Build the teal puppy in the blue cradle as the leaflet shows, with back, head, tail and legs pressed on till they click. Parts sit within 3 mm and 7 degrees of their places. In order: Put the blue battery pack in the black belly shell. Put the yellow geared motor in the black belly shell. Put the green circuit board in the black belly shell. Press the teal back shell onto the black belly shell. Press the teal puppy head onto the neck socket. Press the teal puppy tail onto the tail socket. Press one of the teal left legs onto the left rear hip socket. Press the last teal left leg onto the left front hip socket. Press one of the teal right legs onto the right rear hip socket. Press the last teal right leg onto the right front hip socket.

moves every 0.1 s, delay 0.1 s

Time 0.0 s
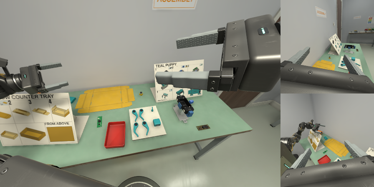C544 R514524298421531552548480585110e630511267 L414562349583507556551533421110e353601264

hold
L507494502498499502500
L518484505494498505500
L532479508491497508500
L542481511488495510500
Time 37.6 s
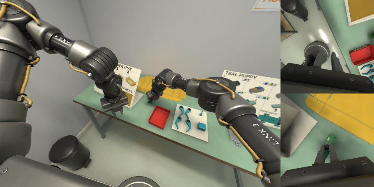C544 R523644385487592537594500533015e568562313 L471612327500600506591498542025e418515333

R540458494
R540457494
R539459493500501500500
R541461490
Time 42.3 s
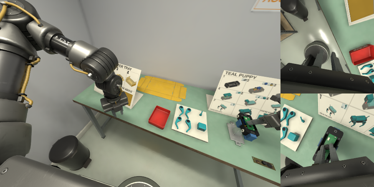C544 R648623318490592538596500527015e656552232 L471612327500600506591498542025e418515333

hold
hold
hold
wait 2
R497486502500501500500
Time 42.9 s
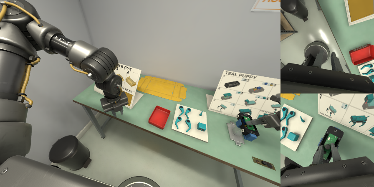C544 R648623318490592538596499527024e656552232 L471612327500600506591498542025e418515333

R491472506
R477469517500502500500e495484519
R464479526499503500500e492482530
R459499531499504500500e490491537
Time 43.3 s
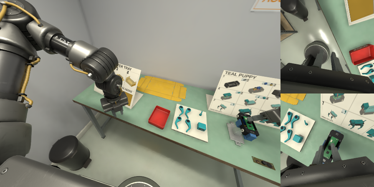C544 R644615321491592538597500525024e655548235 L471612327500600506591498542025e418515333

R459519531499504500500
R461532529499504500500
R462533527500504500500
R468529523500504500500
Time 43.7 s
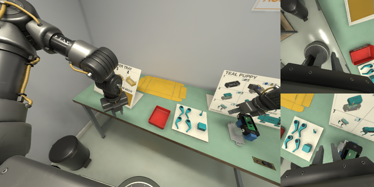C544 R628619334493593537598500520024e651547251 L471612327500600506591498542025e418515333

R475522518
R486512510501501500500
hold
hold
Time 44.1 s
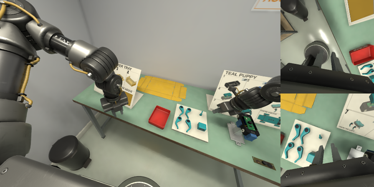C544 R617629341495593537599500516024e647551262 L471612327500600506591498542025e418515333

hold
hold
B502500503
B509500511
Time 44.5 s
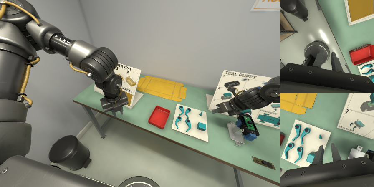C544 R617629342494593538599500516024e647551262 L471612327500600506591498542025e418515333

B518500523
R499501503 B528501536
R498502504499500500500 L499502504 B537502547
L498502503 B545502556
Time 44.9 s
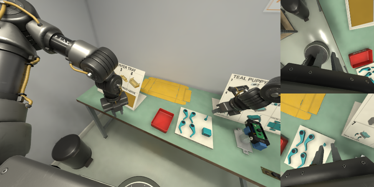C544 R617629342494592538599500516024e646552268 L471612327500600506591498542025e415515334

R498501502 B551503563
L499500500 B556504571
B560504575
B563504577
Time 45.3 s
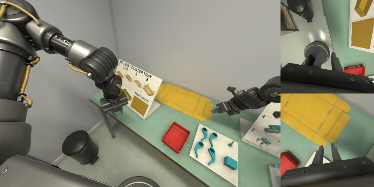C544 R617629342494593537599500516024e646551263 L471612327500600506591498542025e417515333

R499500502 B563504579
B562505579
L498500499 B559504575
B554504567
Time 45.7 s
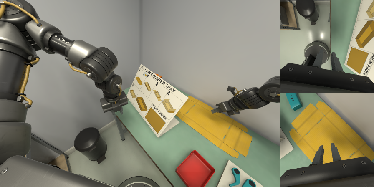C544 R616629342494593537599500516024e646551262 L471612326500600506591498542025e417515333

L499499498 B549503560
R500499498 B541502550
B533502540
B523501530
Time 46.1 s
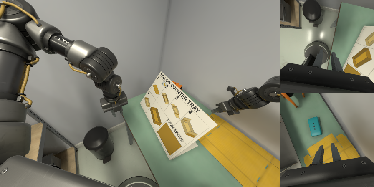C544 R617629341494593537599500516024e646551265 L471612326500600506591498542025e416515332

R500498497 L500499498 B514501517
R501498496 L501499498
hold
hold
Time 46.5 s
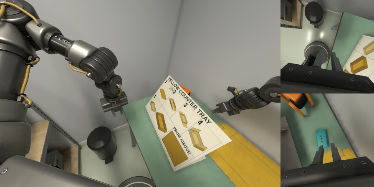C544 R617629341494593537599500516024e647551261 L471612326500600506591498542025e418515332

hold
hold
hold
hold
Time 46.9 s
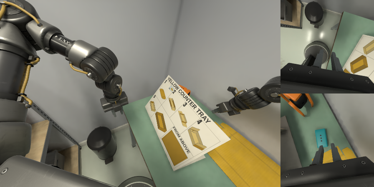C544 R617629341494593537599500516024e647551262 L471612327500600506591498542025e418515333

hold
hold
L500500500
R499501500500500500528
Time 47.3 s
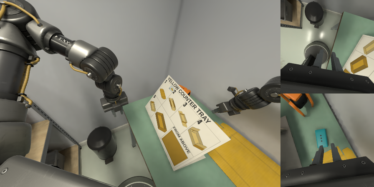C544 R617629341494593537599500516024e646551262 L471612327500600506591498542025e417515333

R494508502500501500500
R486518505500503500540
R481527507500504500540
R480530508500503500530
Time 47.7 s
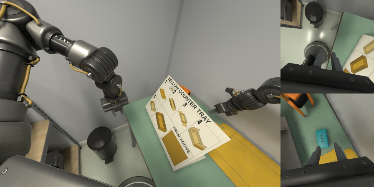C544 R615632343495593537599500514050e645553264 L471612327500600506591498542025e418515333

R486524505500502500500
R494514502
R499505500
R500502499
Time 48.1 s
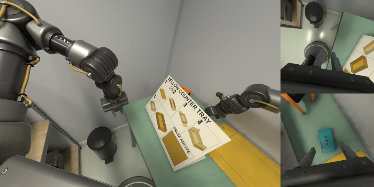C544 R609642345496593537599500511080e643559269 L471612327500600506591498542025e418515333

hold
hold
hold
hold
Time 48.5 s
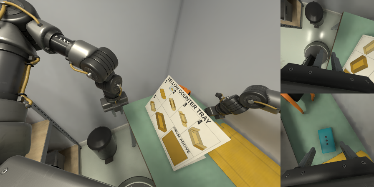C544 R609642345496593537599500511080e642559269 L471612327500600506591498542025e418515333

R500507504500501500494
R499514509500501500491
R498519512
R498519512
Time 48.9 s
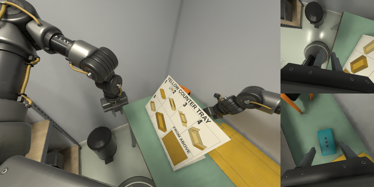C544 R609647348496593537600500510071e641562272 L471612327500600506591498542025e418515333

R499517508
R499512505
R500506502
R500502501
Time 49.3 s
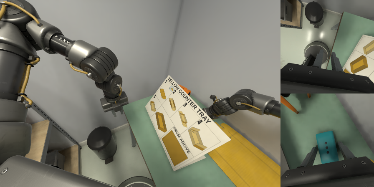C544 R608652350496593537600500510071e639565274 L471612327500600506591498542025e418515333

hold
R500500500500500500474
hold
hold
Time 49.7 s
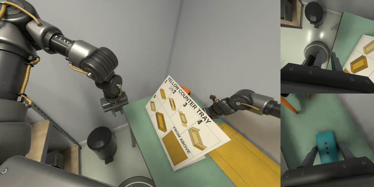C544 R608652350496593537600500510067e639565274 L471612327500600506591498542025e418515333

hold
hold
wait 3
R500488499500501500500
R500474498
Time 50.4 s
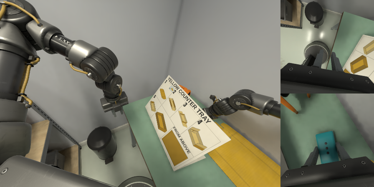C544 R608652350496593537600500510055e639565274 L471612327500600506591498542025e418515333

R499459494500502500500e505474495 Le500500500
R498452490500503500500
R498448488500504500500
R499448488499505500500
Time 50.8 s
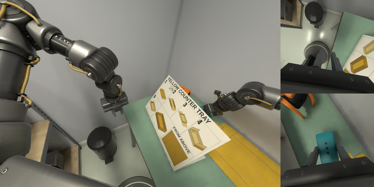C544 R608638348497592538600500507055e641557272 L471612327500600506591498542025e418515333

R499448488499505500500
R499447488499505500500
R499447487499504500500e499464492
R499446487500504500500e496452489
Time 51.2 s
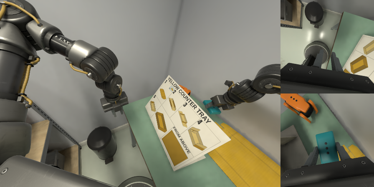C544 R607614342500593538600500500055e642541267 L471612327500600506591498542025e418515333

R498447487500505500500e493445486
R498447487499505500500e489445485
R498447487499504499500e488449484
R499449488499504500500e487454483
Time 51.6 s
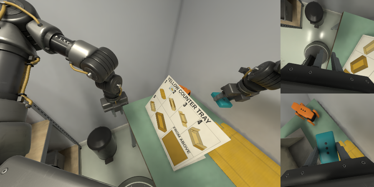C544 R607595338502592538600500494055e640525263 L471612327500600506591498542025e418515333

R499456490500504500500e489464485
R500467492500503500500
R500483495 L500500500
R500494499
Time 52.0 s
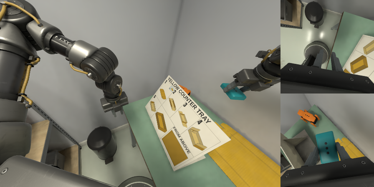C544 R606577333504592538599500489055e636510256 L471612327500600506591498542025e418515333

hold
hold
hold
B497500500
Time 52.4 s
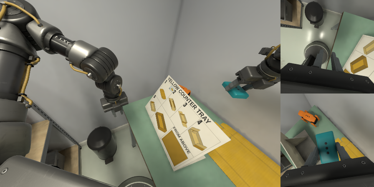C544 R606576333504593538599500489055e636510256 L471612327500600506591498542025e418515333

B488500499
B476500500
B463500504
B452499508
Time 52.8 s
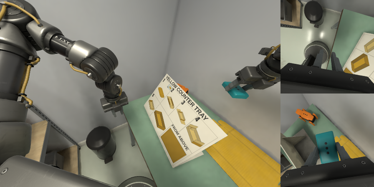C544 R606577333504593537599500489055e636510254 L471612326500600505591498542025e417515331

B443498507
B438498506
B434498502
B434498500
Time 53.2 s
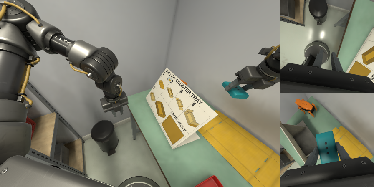C544 R606576333505593537599500489055e635510252 L471612327500600506591498542025e417515329

B437498499
B443498497
B450498496
B461498496
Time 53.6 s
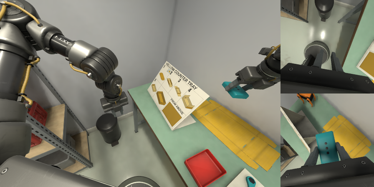C544 R606576333504592538599500489055e636510257 L471612327500600506591497542025e418515334

B473498496
B486498496
B496498493
B500498487
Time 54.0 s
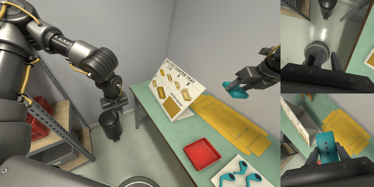C544 R606576333504592538599500489055e636510256 L471612327500600506591497542025e418515334

B501498479
R501499498500501500500 B501498469
L501499498 B500498459
B500498449
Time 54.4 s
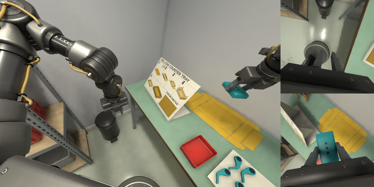C544 R607576333505593537599500488055e636510256 L471612327500600506591498542025e418515333

B500498441
R502501500 L501500501 B500498434
B500498430
L501499499 B500498424
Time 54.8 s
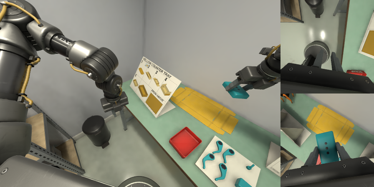C544 R607576333505593537599500488055e636510256 L471612327500600506591498542025e418515333

B500498421
B499498418
B499498418
B499498418
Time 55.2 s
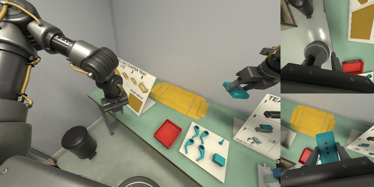C544 R607576333505593537599500488055e636510256 L471612327500600506591498542025e418515333

B499498420
B499498426
B499498429
B499498435
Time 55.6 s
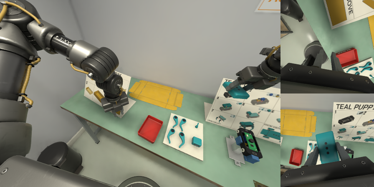C544 R607576333505593537599500488055e636510256 L471612327500600506591498542025e418515333

B498498443
B498497452
R498499500 B499497459
L498500500 B499497469
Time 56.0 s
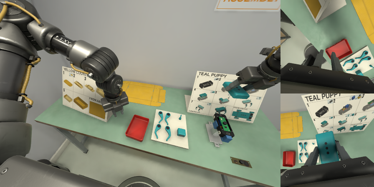C544 R607576333505593538599500488055e636510256 L471612327500600506591498542025e418515333

R499500501 B499497481
B499497491
R498499501 L498500499
hold
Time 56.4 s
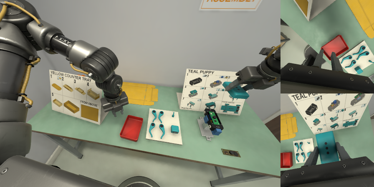C544 R607576333505593538599500488055e636510256 L471612327500600506591498542025e418515333

hold
hold
hold
R500515497500501500500 B500500500
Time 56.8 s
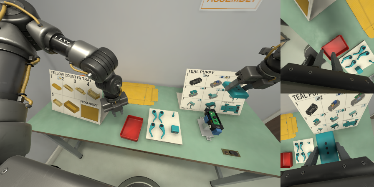C544 R607576333505593537599500488055e636510256 L471612327500600506591498542025e418515333

R500531495
R500546493500502500500
R501552492
R501555490500502500500e510526506
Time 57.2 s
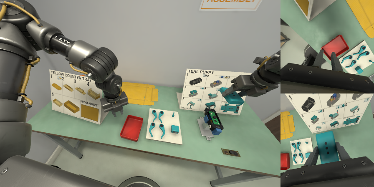C544 R607590331506593537599499486055e640518258 L471612327500600506591498542025e418515333

R500554491500503501500e508526507
R499550492e506526508
R499545494500501500500e505525508
R500529496
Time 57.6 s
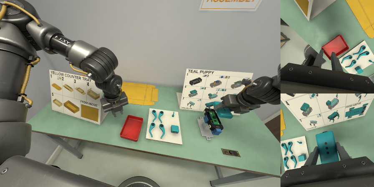C544 R607611328506593537599500483055e642529261 L471612327500600506591498542025e418515333

R501515498
R500505499
hold
hold
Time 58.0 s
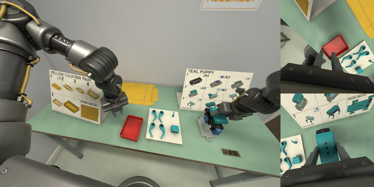C544 R607617327507593537599500483055e643531262 L471612327500600506591498542025e418515333

hold
hold
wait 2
R497505502501501500500
R495510504
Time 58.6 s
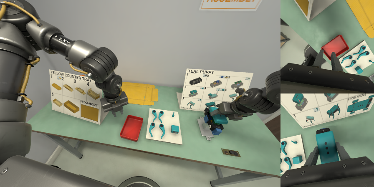C544 R607617327507593537598500483055e643531262 L471612327500600506591498542025e418515333

R495512503
R498510501
R500509500
R501508499
